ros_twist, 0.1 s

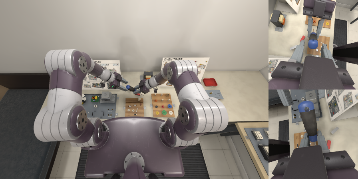R 404 -10 212, 1 71 -70, 100 -1 0, 26. L 403 58 286, 0 -66 -75, -100 1 -1, 52. Base. Camera 32 0 902, 48 0 -87, -1 -100 0

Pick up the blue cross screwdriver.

right_twist: {linear: {x: 0.000, y: 0.000, z: 0.000}, angular: {x: 0.00, y: 0.00, z: 0.00}}
right_gripper: {position: 0.000}
left_twist: {linear: {x: 0.003, y: -0.074, z: -0.086}, angular: {x: -0.04, y: 0.02, z: 0.00}}
left_gripper: {position: 0.052}
cmd_vel: {linear: {x: 0.000, y: 0.000}, angular: {z: 0.00}}
